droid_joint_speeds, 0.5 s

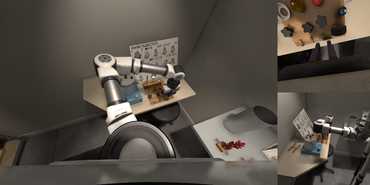R joints -28 96 100 119 90 79 73, 607 -213 57, 0 1 -100, 28 -96 -1, 22. Torso joints 647. Base. Head -1 55. Camera 242 -1 624, 57 -1 -82, -2 -100 0

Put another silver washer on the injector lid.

[0.03, -0.09, 0.13, -0.04, 0.13, -0.08, -0.01, 0.77, 0.000, 0.000, 0.000, 0.000, 0.00, 0.00]
